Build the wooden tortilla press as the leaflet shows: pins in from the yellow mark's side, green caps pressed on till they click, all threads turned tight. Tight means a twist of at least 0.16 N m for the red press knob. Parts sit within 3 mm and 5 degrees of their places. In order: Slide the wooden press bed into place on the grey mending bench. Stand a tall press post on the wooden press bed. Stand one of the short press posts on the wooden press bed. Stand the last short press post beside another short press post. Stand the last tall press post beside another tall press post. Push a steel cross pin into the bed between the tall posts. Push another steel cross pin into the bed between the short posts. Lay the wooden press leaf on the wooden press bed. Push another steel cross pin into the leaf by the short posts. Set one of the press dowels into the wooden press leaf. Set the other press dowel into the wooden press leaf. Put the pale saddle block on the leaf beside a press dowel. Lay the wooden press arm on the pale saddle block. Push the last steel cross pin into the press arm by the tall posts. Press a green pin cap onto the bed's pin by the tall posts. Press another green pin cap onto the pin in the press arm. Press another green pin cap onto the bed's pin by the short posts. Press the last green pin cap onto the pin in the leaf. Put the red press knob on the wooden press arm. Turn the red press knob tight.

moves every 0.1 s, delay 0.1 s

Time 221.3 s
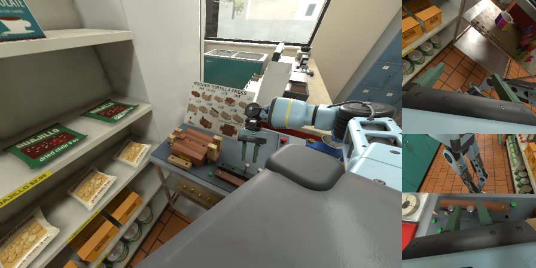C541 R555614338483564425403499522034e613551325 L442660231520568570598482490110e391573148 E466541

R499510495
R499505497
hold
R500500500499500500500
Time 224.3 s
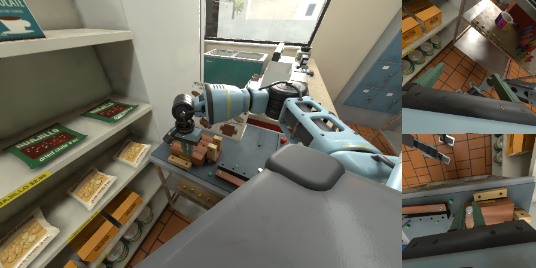C541 R488607346503600501408502539016e563543345 L442659231520568570598482490110e391573148 E466541

R444519518532506494500
R446521518529505495500
R448523519524504496500
R450524519518503498500
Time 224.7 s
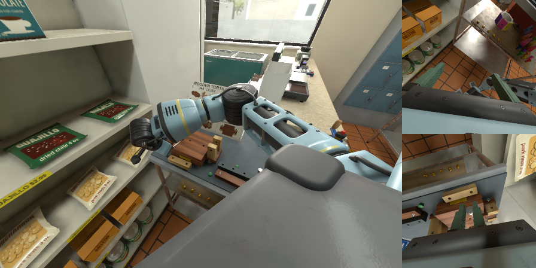C541 R460616354514586548411489545016e522547336 L442660231520568570598482490110e391573148 E466541

R458525519513502499500
R467525519509501499500
R481520515505500499500
R494514511
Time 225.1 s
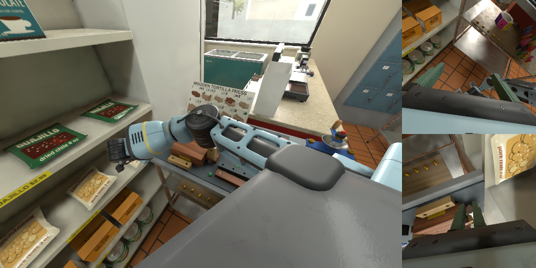C541 R442626362517576562412483545016e504557322 L442660231520568570598482490110e391573148 E466541

R502507507
hold
hold
R500501500
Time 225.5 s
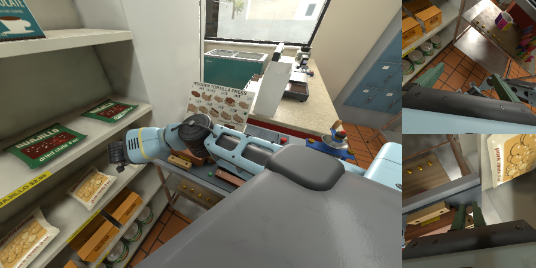C541 R442629364517576563412482545016e504559321 L442659231520568570598482490110e391573148 E466541

hold
hold
hold
R503500500
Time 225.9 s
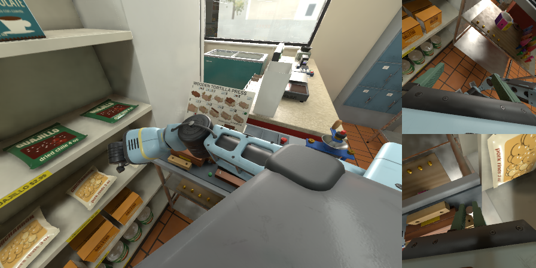C541 R442629364517576563412483545016e504559321 L442660231520568570598482490110e391573148 E466541

R506501500
R509502500
R511502500
R512502501
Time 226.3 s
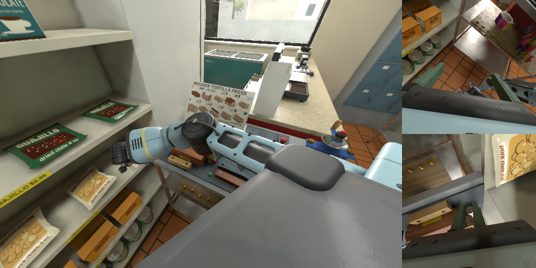C541 R446630364517576563412483545016e507558324 L442660231520568570598481490110e391573148 E466541

R510502502
R507501504
R504500505
R503500505
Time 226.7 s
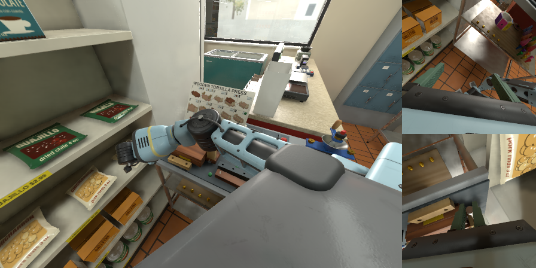C541 R449630366517576563412483545016e510558327 L442660231520568570598482490110e391573148 E466541

R502500503
hold
hold
hold
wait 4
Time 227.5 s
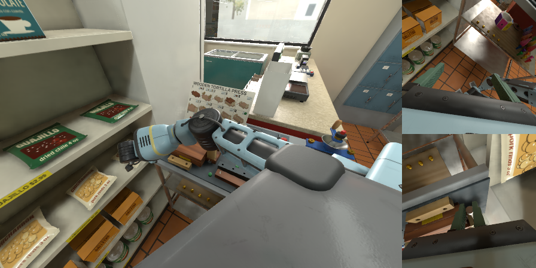C541 R449630367517576563412483545016e511557327 L442660231520568570598482490110e391573148 E466541

R501500502
R503500506
R506500512
R509500517
R510500519
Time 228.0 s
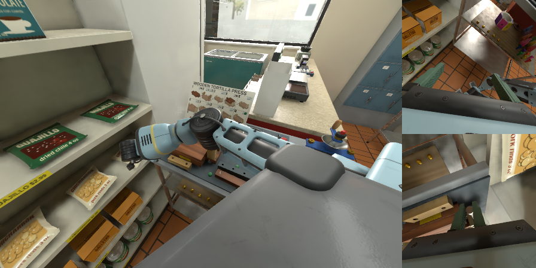C541 R451630370517576563412483545016e513557329 L442660231520568570598482490110e391573148 E466541

R511500520
R510500520
R510500520
R510500519
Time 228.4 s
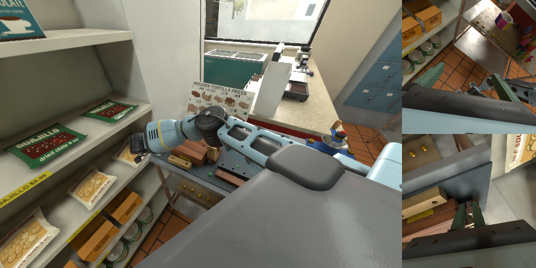C541 R456630379517576563412483545016e516557331 L442660231520568570598482490110e391573148 E466541

R510500518
R508500515
R506500512
R504500508
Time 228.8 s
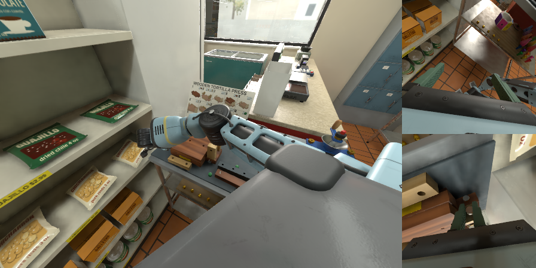C541 R460630386517576563412483545016e518557332 L442660231520568570598482490110e391573148 E466541

R503500505
hold
hold
R500500501501500500510
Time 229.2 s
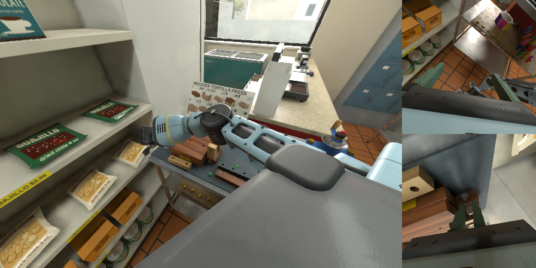C541 R461630388517576563412483545016e519557333 L442660231520568570598482490110e391573148 E466541

R500500501501500500508
hold
hold
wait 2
R500493498
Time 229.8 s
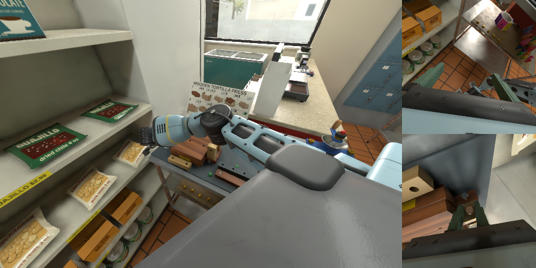C541 R460630388517575563412482545024e519557333 L442660231520568570598482490110e391573148 E466541

R500485494
R503475490
R510468487
R522459484
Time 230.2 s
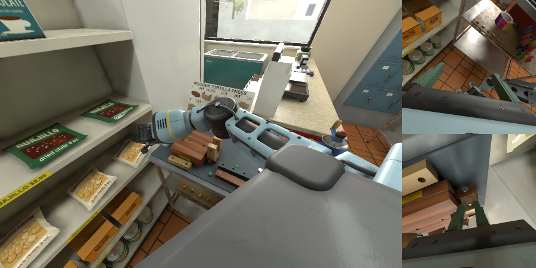C541 R463620384517575564412482544024e524550336 L442660231520568570598482490110e391573148 E466541

R532454481
R537452480
R536456481
R527466486
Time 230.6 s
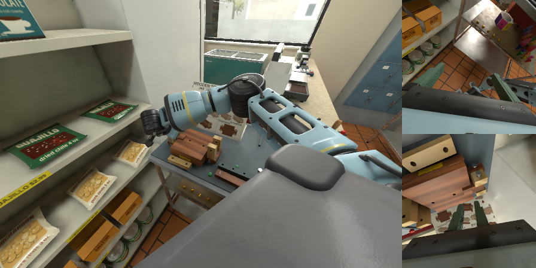C541 R477600376517575564412482544024e542535343 L442660231520568570598482490110e391573148 E466541

R517478491
R508490496
hold
R500500500
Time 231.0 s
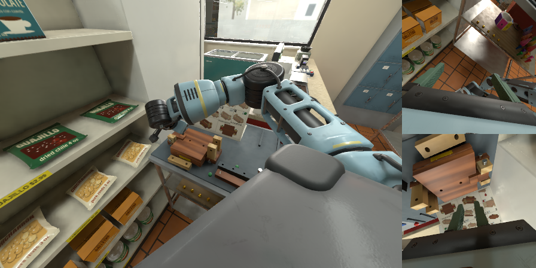C541 R482594373517576563412482545024e547532343 L442660231520568570598481490110e391573148 E466541

hold
hold
B501498491
B504495474
B506492456
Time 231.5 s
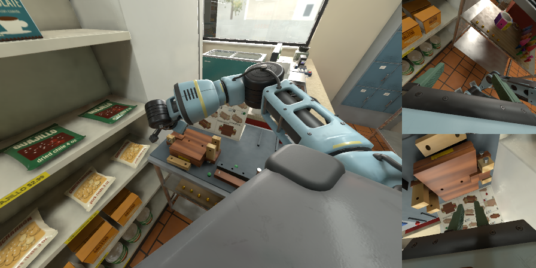C540 R482594373517575563412483545024e547532344 L442660231520568570598481489110e391573149 E466541

B507490444
R501501501 B508488439
B508488440
B507490447
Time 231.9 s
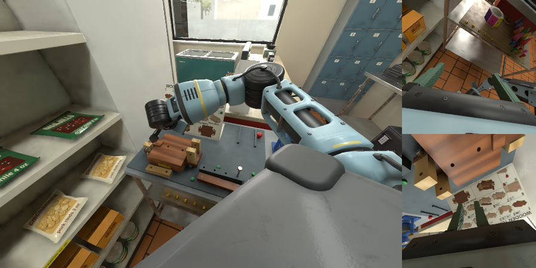C541 R482594373517576563412483545024e547532343 L442660231520568570598482490110e391573148 E466541

B505493459
B503496477
hold
hold
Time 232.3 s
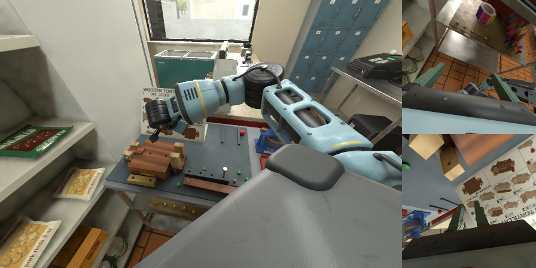C541 R482594373517576563412482545024e547532343 L442660231520568570598482490110e391573148 E466541

hold
hold
hold
E501500
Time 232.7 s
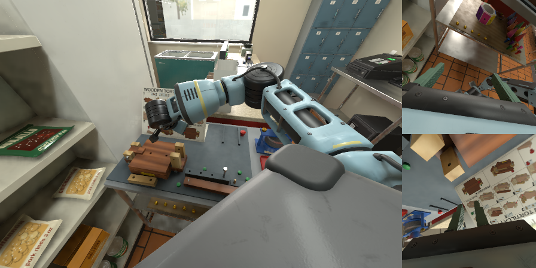C541 R482594373517576563412483545024e547532343 L442660231520568570598482490110e391573148 E466541

E516500
E541500
E563500
E567500
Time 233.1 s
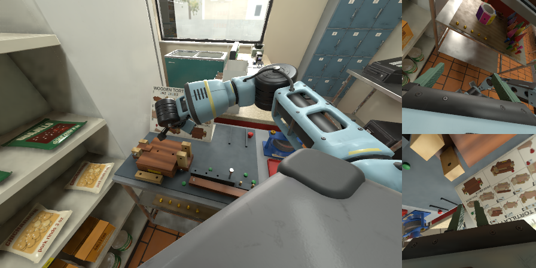C541 R501594375526576560419483556024e562532336 L442660239530568567595482476110e381573164 E474541

E549500
hold
hold
hold
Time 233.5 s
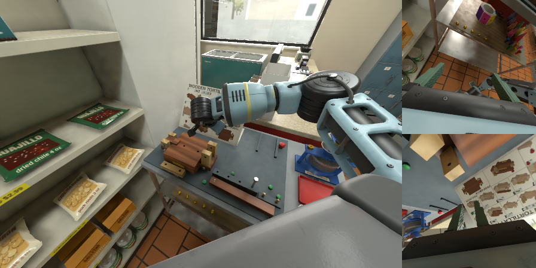C541 R525594374535576555430483569024e578532326 L445660250540568561590482461110e371573186 E483541

hold
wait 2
R506502493498500502500
R514504484495501505500
R526508473491501509500
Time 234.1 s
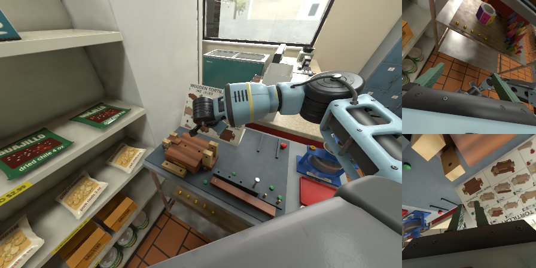C541 R528595371534577553430483570024e584532324 L445660250541568561590481461110e372573186 E483541

R535513464489502512500
R539518458488502512500
R540520455488502511496
R540522454487502512500
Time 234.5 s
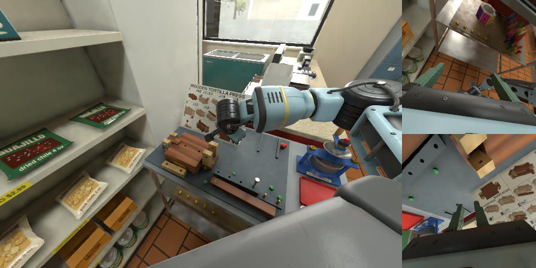C541 R543601355521590539435483574023e608536316 L445660250541568561590481461110e371573186 E483541

R539523455484503514500e555512461
R538525454480503516500e555511453
R537526453478504519500
R536527453478504519500
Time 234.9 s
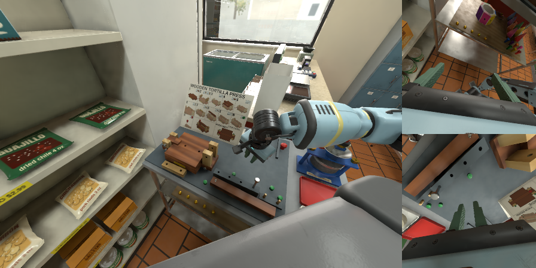C541 R560611335500599513442489581020e633542295 L445660250541568561590481461110e371573186 E483541

R532528456480503516500
R523529465485502511500
R515529475491502506500
R507523487495501503500
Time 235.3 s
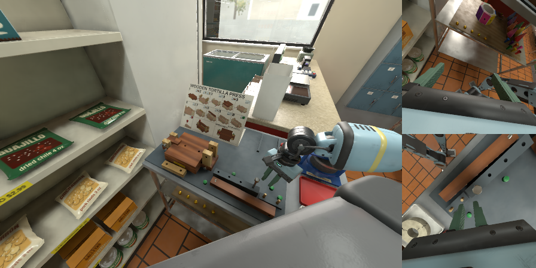C541 R572624318479597488447499585020e642546279 L445660250541568561590482461110e371573186 E483541

R502514496
R500507499
hold
hold
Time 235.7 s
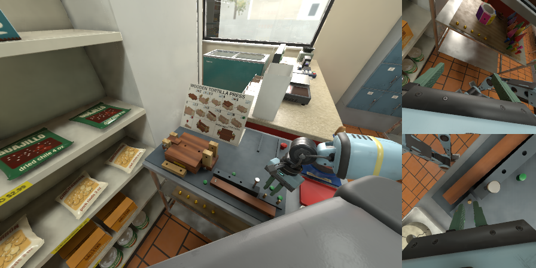C541 R573629315477596486448500585020e642547279 L445660250541568561590482461110e371573186 E483541

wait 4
R500500501
hold
hold
hold
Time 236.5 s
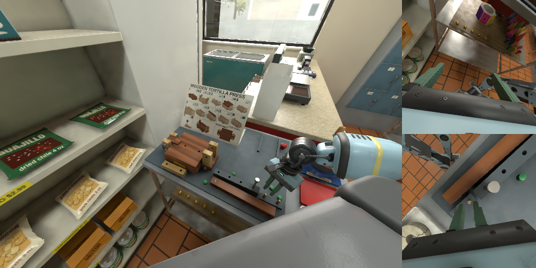C541 R573629315478596486448500585020e642547280 L445660250541568561590482461110e371573186 E483541

R500504500
R499509499
R498514499
R498517499
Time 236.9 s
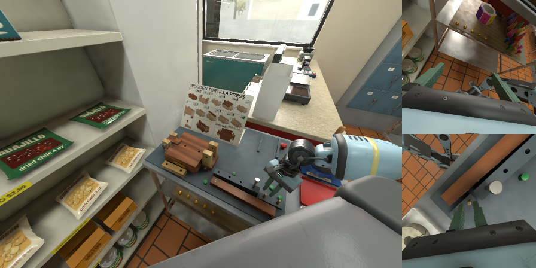C541 R573633315478596486448500585020e641547281 L445660250541568561590482461110e371573186 E483541

R499515499
R499511499
R499506500
hold
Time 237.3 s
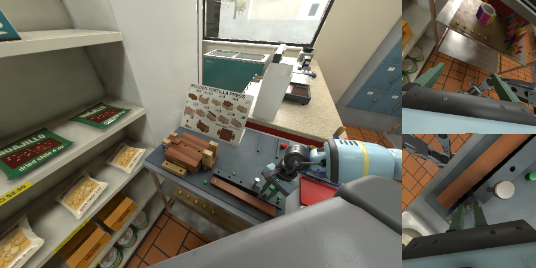C541 R572638315478596486447500585020e640548283 L445660250541568561590482461110e371573186 E483541

hold
R500500500500500500480
hold
hold
hold
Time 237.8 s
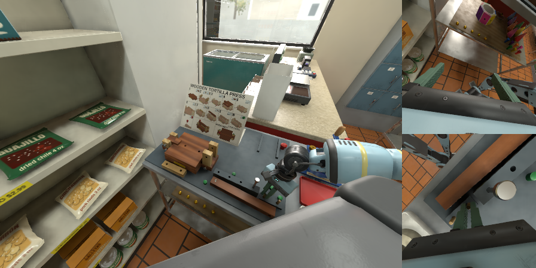C541 R572638315478596486447500585008e640549283 L445660250541568561590482461110e371573186 E483541

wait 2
R500497500
R500493500
R500488500
R500483501
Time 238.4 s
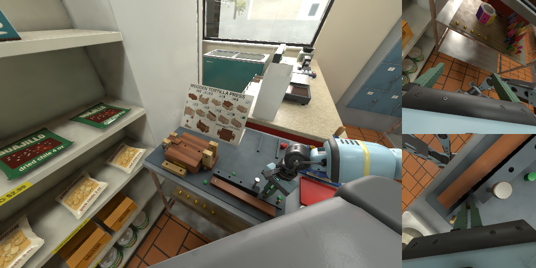C541 R572635315478596486448500585008e641548282 L445660250541568561590482461110e371573186 E483541

R499477507499501502500
R497473516497502504500
R490474528493502508500
R479476538491502511500e484495529
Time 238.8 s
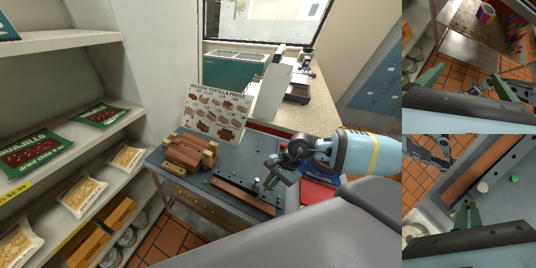C541 R570624322471594482450501586008e640546284 L445660250541568561590482461110e371573187 E483541

R467479541491501511500e475496539
R458479540493500509500e468497543
R453480535495499506500e464497542
R451480533497498503500e461497540
